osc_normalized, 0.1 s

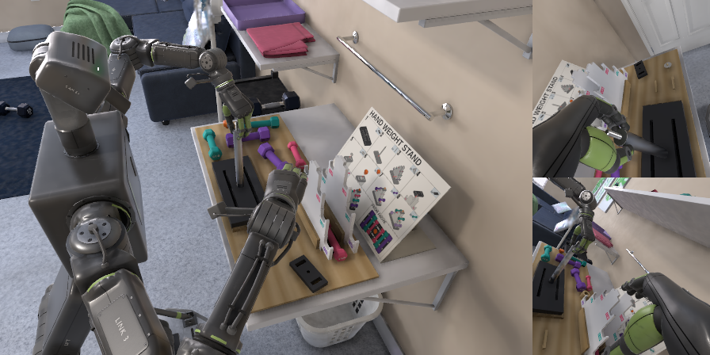R 401 -161 357, 23 41 -88, 41 78 47, 96, tips 15 -12 123, 21 106 124, 4 106 125, -13 107 122, -28 104 102. L 399 249 265, -1 1 -100, -49 87 1, 19, tips 16 -31 124, 24 -64 125, 6 -64 125, -10 -43 56, -22 -42 51. Base. Camera 196 -733 953, 22 72 -66, 96 -29 -1

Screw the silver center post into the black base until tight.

[0.000, 0.000, 0.000, 0.000, 0.000, 0.000, -1.00, 0.000, 0.000, 0.000, 0.000, 0.000, 0.000, 0.000, 0.000, 0.000, 0.000, 0.000, 0.000, 0.000, 0.000, 0.000, 0.000, 0.000, 0.000, -0.003, 0.006, -0.299, 0.93, 0.000, 0.000, 0.000, 0.000, 0.000, 0.000, 0.000, 0.000, 0.000, 0.000, 0.000, 0.000, 0.000, 0.000, 0.000, 0.000, 0.000, 0.000]
